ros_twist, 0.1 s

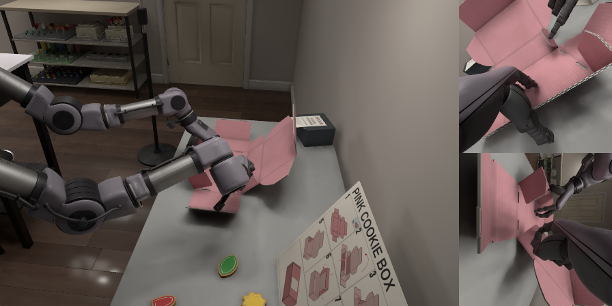R 717 -168 867, 71 2 -70, -4 100 0, 0, tips 32 78 95, 27 111 121, 5 40 64, -11 38 59, -27 36 54. L 666 66 820, -10 -5 -99, -83 56 5, 96, tips 16 12 121, 25 -98 127, 5 -107 124, -16 -106 122, -40 -102 103. Base. Camera 304 -843 1506, 37 74 -56, 90 -44 2

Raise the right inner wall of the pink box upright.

right_twist: {linear: {x: -0.088, y: -0.086, z: -0.006}, angular: {x: 0.00, y: 0.00, z: 0.00}}
right_gripper: {position: 0.000}
right_thumb: {thumb_x: 0.000, thumb_y: 0.000, thumb_z: 0.000}
right_index: {index_x: 0.001, index_y: -0.009, index_z: -0.001}
right_middle: {middle_x: 0.000, middle_y: 0.000, middle_z: 0.000}
right_ring: {ring_x: 0.000, ring_y: 0.000, ring_z: 0.000}
right_little: {little_x: 0.000, little_y: 0.000, little_z: 0.000}
left_twist: {linear: {x: 0.000, y: 0.000, z: 0.000}, angular: {x: 0.00, y: 0.00, z: 0.00}}
left_gripper: {position: 0.096}
left_thumb: {thumb_x: 0.000, thumb_y: 0.000, thumb_z: 0.000}
left_index: {index_x: 0.000, index_y: 0.000, index_z: 0.000}
left_middle: {middle_x: 0.000, middle_y: 0.000, middle_z: 0.000}
left_ring: {ring_x: 0.000, ring_y: 0.000, ring_z: 0.000}
left_little: {little_x: 0.000, little_y: 0.000, little_z: 0.000}
cmd_vel: {linear: {x: 0.000, y: 0.000}, angular: {z: 0.00}}
